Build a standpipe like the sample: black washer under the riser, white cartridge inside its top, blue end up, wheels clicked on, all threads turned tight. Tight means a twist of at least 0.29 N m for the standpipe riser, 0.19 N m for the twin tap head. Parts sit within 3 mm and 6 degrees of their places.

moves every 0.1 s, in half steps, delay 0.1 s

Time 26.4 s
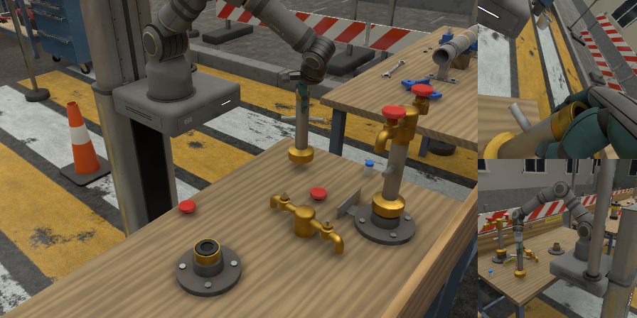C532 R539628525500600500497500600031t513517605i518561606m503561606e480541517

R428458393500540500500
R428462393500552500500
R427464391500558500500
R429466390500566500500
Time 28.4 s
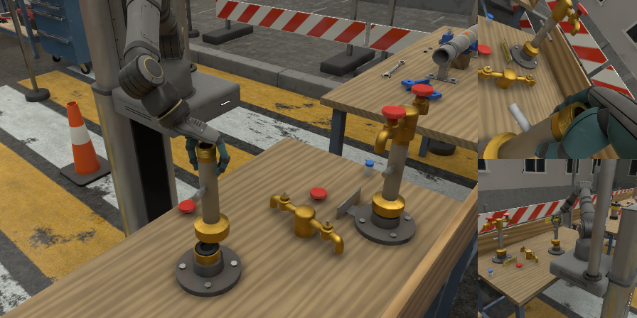C532 R479616427500600501598500481030t512517605i519560605m503560606e448539503

hold
R499498496
Rt504526491
hold
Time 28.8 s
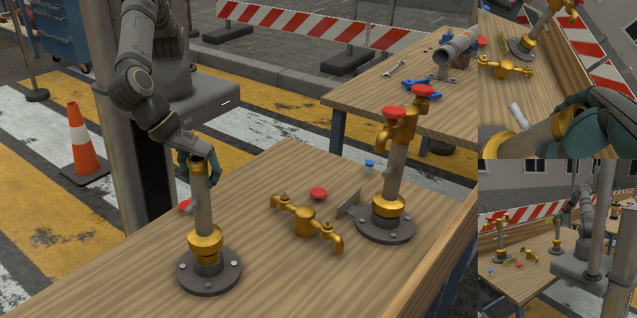C532 R476619423500600500598500480030t512517605i519560605m503560606e447544498

hold
hold
R501492504
hold
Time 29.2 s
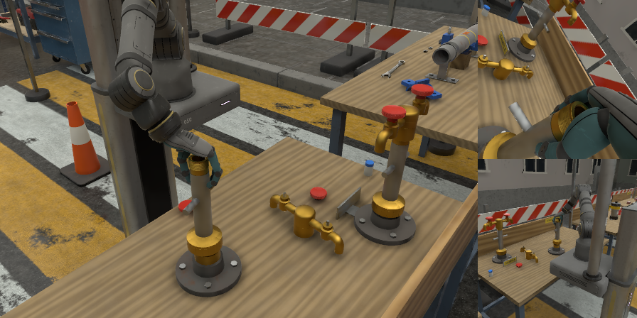C532 R477619423500600500598500480030t514518604i519561606m503560606e447544498

R501492504
hold
Rt502525492i498483495m501490496
hold
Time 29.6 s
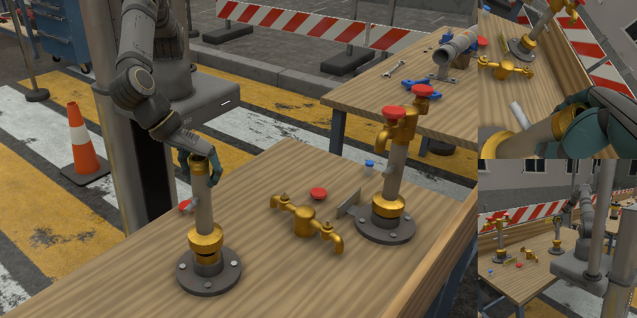C532 R477619423500600500598500480030t514518604i519561606m503560606e447544498

hold
R502508499
R503520497
R504526499
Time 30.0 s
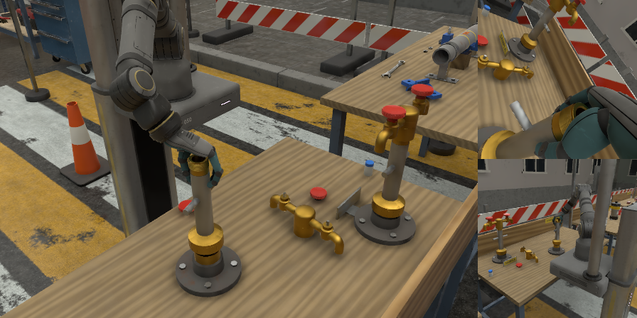C532 R477620423500600500598500480030t514517604i517561605m503560605e447544498

R501522502
R499516503t500525492
R498514501501506502500
R501514497501538502500e513480517
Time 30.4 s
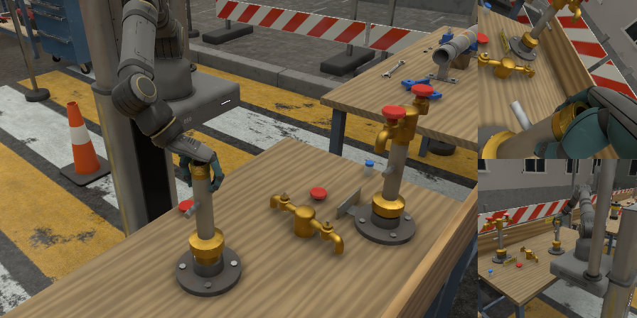C532 R477622423500600500598500480030t514517604i517560605m503559605e447545497

R501514497503576501500e521460539
R499514498502602499500e528450551
R497514497500614500500
R500502500500616500500
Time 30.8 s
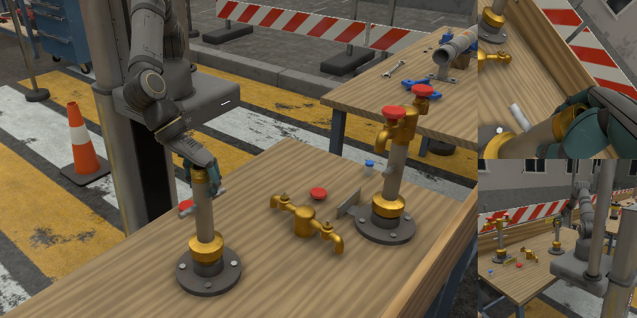C532 R477624423500600501581501441031t511516604i517559605m504560605e450540502

R500504500501616502500
R498506501501614502500
R498506501501612502500
R496506501499612503500t505526493i500485496e676566553
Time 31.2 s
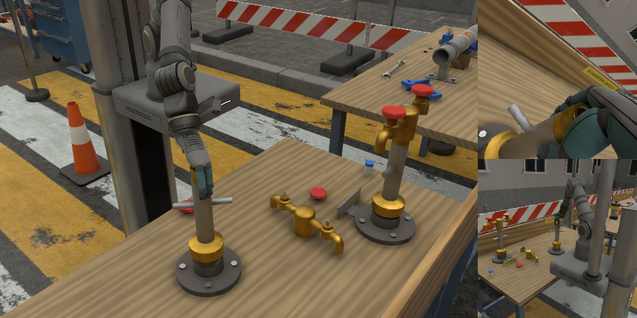C532 R477624423500600502524502403031t510517604i517560605m504561605e462534512

R497502499499614503500
R498500501497616503500
R500500500497616503500
R500500500499616503500
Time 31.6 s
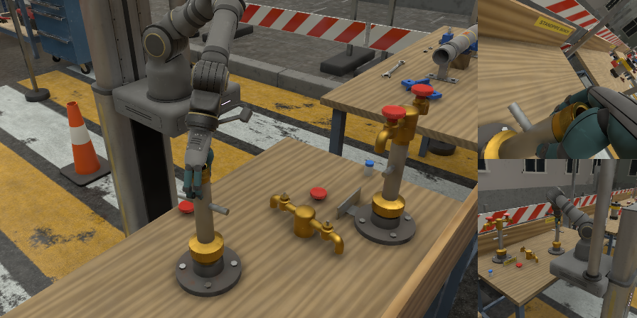C532 R477624422501600501457502410030t512517604i519560605m504560605e490548520

R500500500500612504500
R498502501500582504500
R498502501500546504500
hold
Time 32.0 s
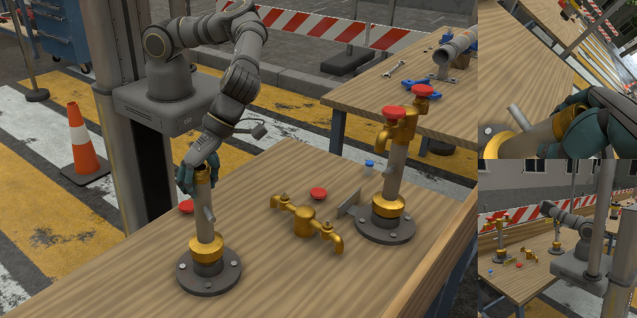C532 R477624422500600500414500448030t511517604i519560605m504561605e499567517

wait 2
R498506501t503521495i499487497m500492498
Rt501508498i499495499m500497499
R500504500t500499500i500501500m500501500
Rt500499500i500501500
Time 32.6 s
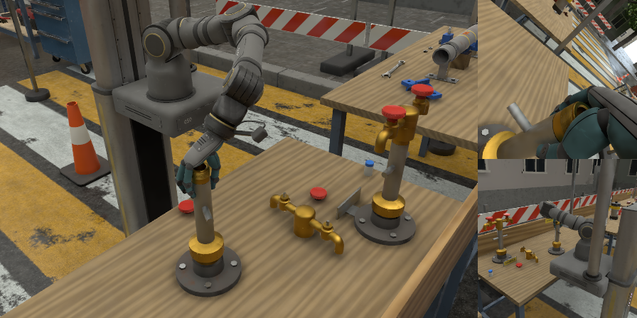C532 R477624422500600500412500452032t512517604i519561605m504561605e499569515

Rt500499500i500502500m500502500
Rt500498500i500502500m500502500
Rt500495500i500505500m500505500
Rt501490500i500510500m500510500
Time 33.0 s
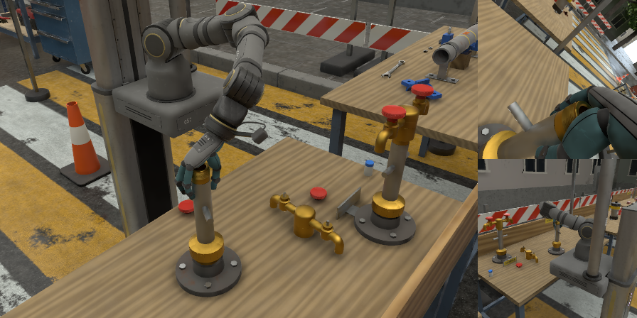C532 R477625422500600500412500452037t511514604i519564605m504564605e499569515

Rt501491500i499509500
hold
hold
hold
hold
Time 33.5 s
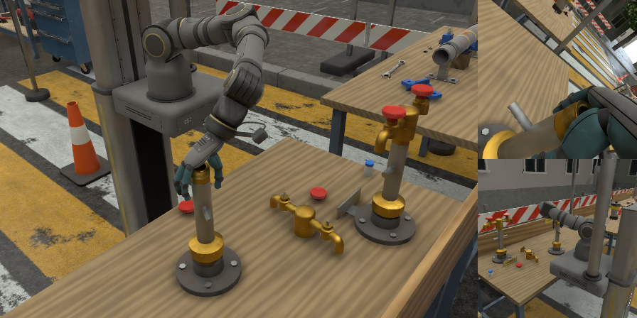C532 R477625422500600500412500452056t512505604i518573605m504573605e499569515

hold
R500498500
R500492500
R500484500
R498464501
R500444500
R499428498
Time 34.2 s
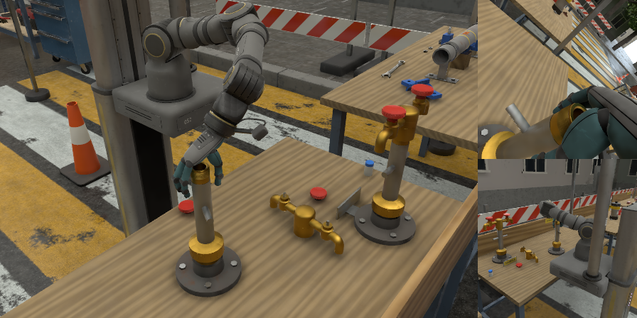C532 R477622422500600500412500452056t512505604i518573605m504573605e499568516

R500422500
R516426515499498498500
R541432534500494500500e510474539
R569454558500482500500e523474568
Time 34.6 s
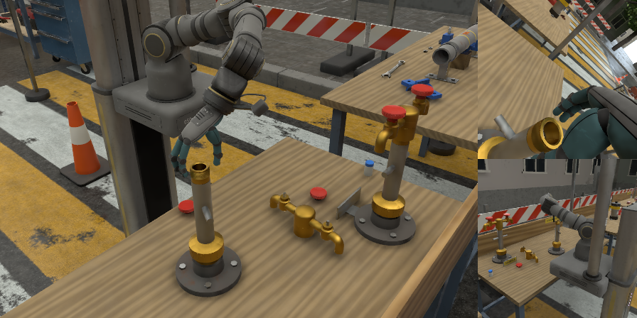C532 R478609423500600500412500452056t512505604i518573605m504573605e497563517

R590480573502470499500e529480589
R600504584502460499500
R603516587500454500500
R603524587500448500500
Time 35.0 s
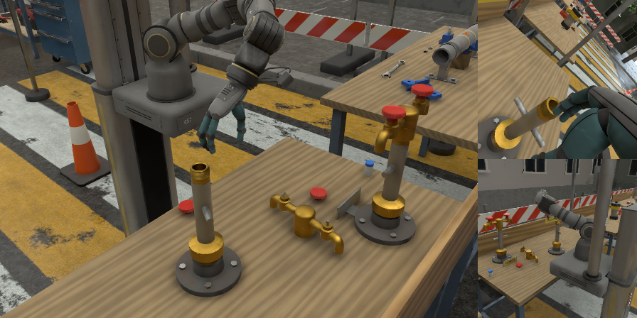C532 R492604435500600500421500439056t512505604i518573605m504573605e501559531

R603528585500444500500
R600534584502438499500
R599540582502436499500
R597546581500432500500e483482575
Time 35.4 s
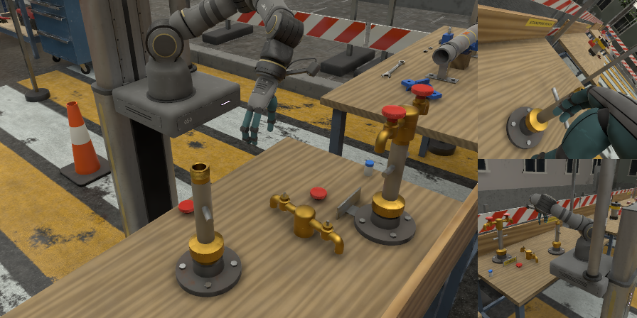C532 R510609450500600500445500416056t512505604i518573605m504573605e502555549

R597550581500430500500
R596556579500428500500
R595560577500426500500
R593562576502426499500
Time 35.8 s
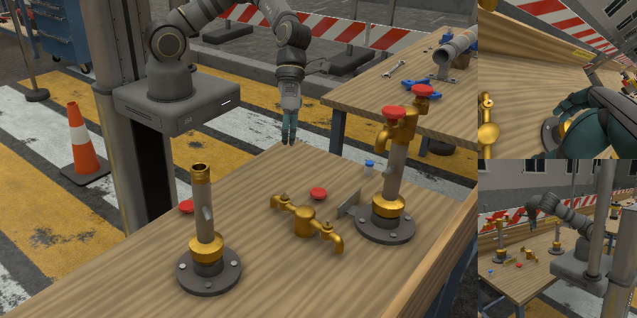C532 R527617465500600500485500401056t512505604i518573605m504573605e499551561

R593562576502426499500
R593562576502426499500
R595562575502426499500
R595560575501426497500
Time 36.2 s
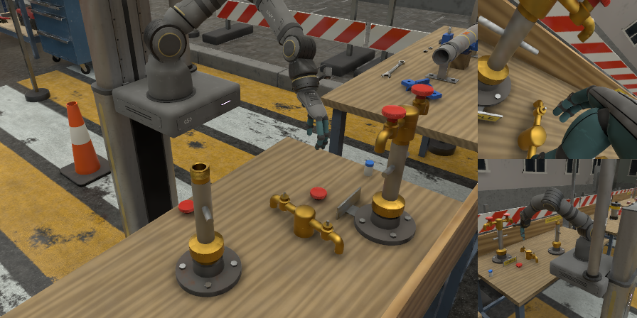C532 R544629478499600500530501405056t512505604i518573605m504573605e495546561

R597556575501428497500
R597554577501432497500
R599552576501436497500
R597554577501440497500
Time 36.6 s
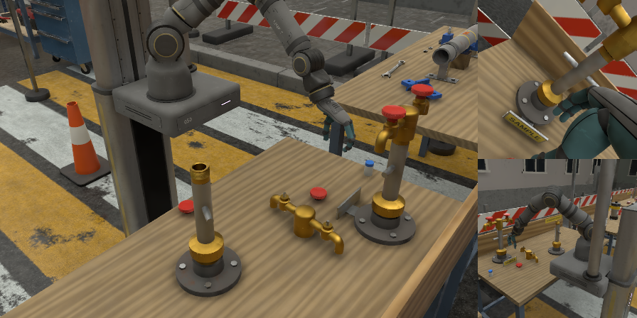C532 R561639492499600500568501426056t512505604i518573605m504573605e495545551

R597556577501442497500
R597558575502446499500
R594560574502452499500
R582562563502462499500
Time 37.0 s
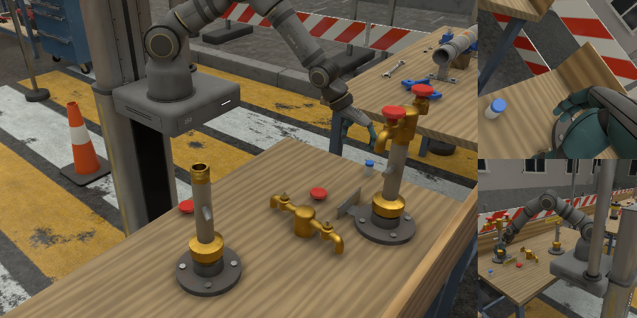C532 R578649506499600499589500455056t512505604i518573605m504573605e500552542

R567562552502472499500
R542546531502484499500
R518526513502492499500
hold
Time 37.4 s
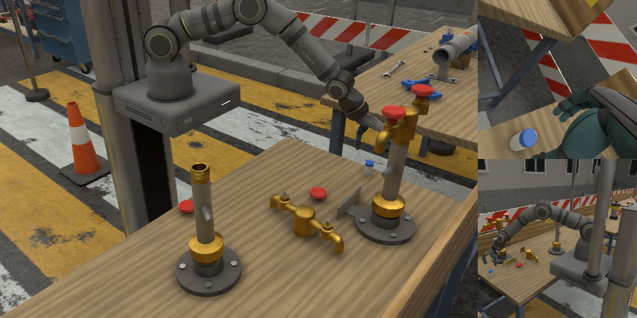C532 R591659516499600500596501473056t512505604i518573605m504573605e506564540

hold
hold
hold
hold
hold
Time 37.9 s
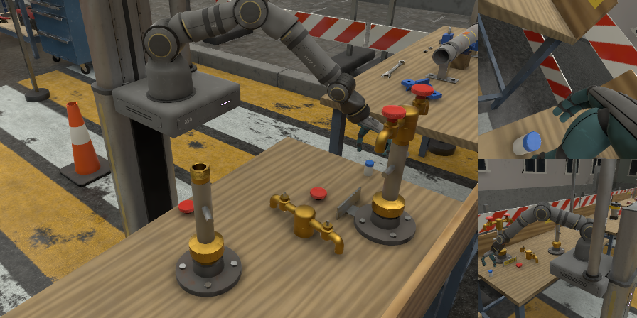C532 R591661517500600500597500474056t512505604i518573605m504573605e506566539

R499498496
hold
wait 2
R497522497t500506500i500495500m500495500
R497546497
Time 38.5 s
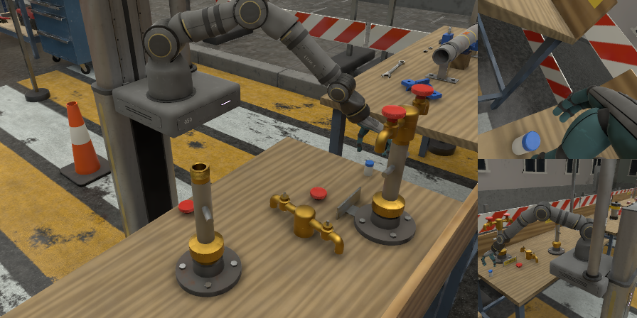C532 R591661516500600500597500474056t512505604i518573605m504573605e506566538

R497560497t500506500i500495500m500495500
R499558496t500501500i500499500m499500500
R499538496499500498500t501507500i500496500m500498500
R497518499t500501500i500498500m500498500
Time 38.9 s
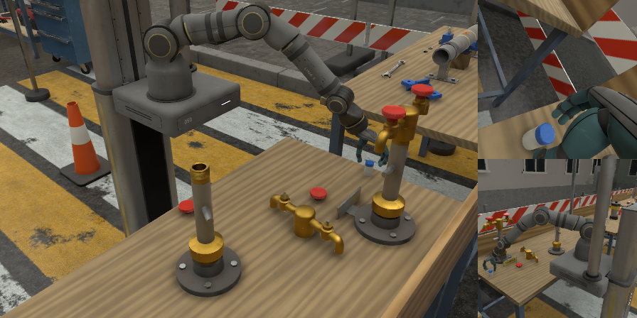C532 R591670516499600500597501474045t512510604i518568605m503569605e508572537

Rt500506500i500496500m500497500
Rt501515497i500489498m500494499
Rt500499500i500500499m500499500
Rt500499500i500499500m500498500
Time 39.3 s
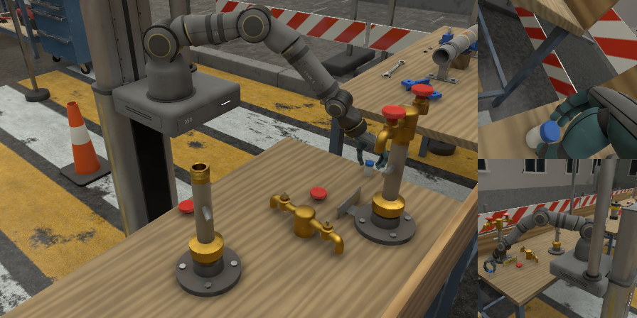C532 R591672516500600500597500474028t513521603i518560605m503564605e508574537

Rt499501501i500498501m500496500
R499500498t500503501i500497501
Rt500504500i500496500m500496500
Rt500504500i500495500m500496500
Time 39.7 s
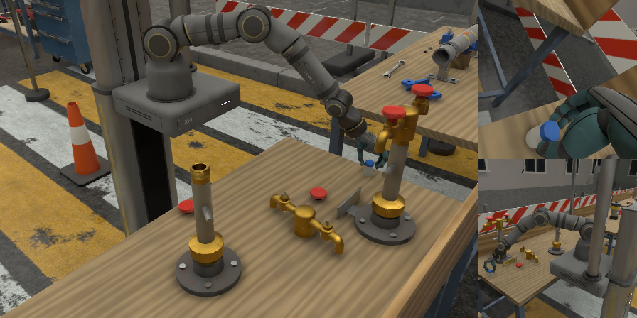C532 R591672516500600500597500474027t513520605i518559605m503560605e508574537

Rt500505500i500495500m500496501
Ri500495500m500496500
Rt500499500i500500499m500495500
Rm500495500
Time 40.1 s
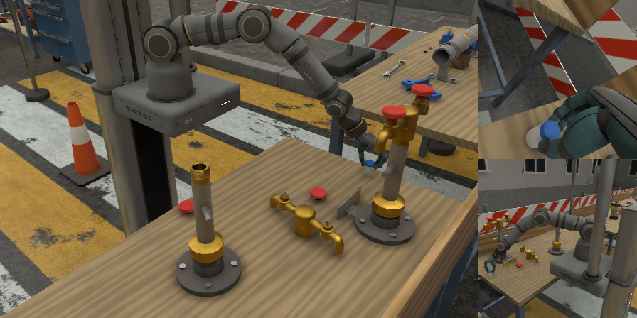C532 R591672516500600500597500474021t513522605i518556606m503556605e508574536

Rm500495500
Ri500501501m500495500
Rt500505499i500500501m500500499
Rt500508498i500498499m500500499
